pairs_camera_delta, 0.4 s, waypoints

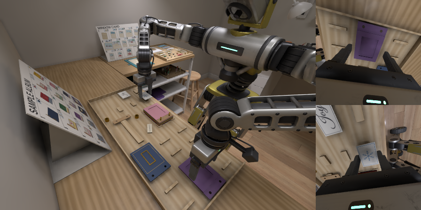R -68 -60 792, -3 81 59, 78 -35 51, 49. L 139 186 444, -2 80 60, -78 36 -51, 90. Base. Camera 472, 2 -80 -59

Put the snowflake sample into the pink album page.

R: position x=+30 y=+34 z=-62 rotation rx=+0.1 ry=-0.2 rz=-0.3 grip=-3 | L: position x=+0 y=+1 z=+0 rotation rx=+0.0 ry=+0.3 rz=+0.1 | base forward=-1 left=+0 turn_left=+0.0
